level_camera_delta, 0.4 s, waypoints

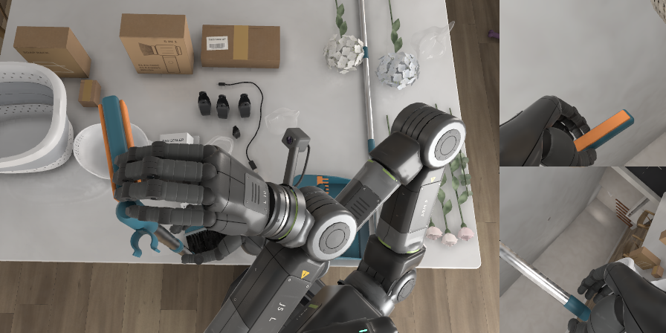R -106 716 72, -92 -7 -39, -38 -9 92, 38, tips 15 22 124, 21 74 125, 4 75 125, -13 75 121, -27 76 109. L -110 394 107, -100 2 3, 2 99 -12, 21, tips 15 -27 125, 21 -63 125, 4 -62 125, -12 -64 121, -27 -60 109. Camera 2171, 1 96 28, 100 -1 0

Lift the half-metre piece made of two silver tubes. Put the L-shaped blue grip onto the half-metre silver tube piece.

R499500501500500500501t500499500i500500500m500500500r500500500l500500500 L491501501499475500485t498481494i500511496m499503499r500501500l500501500
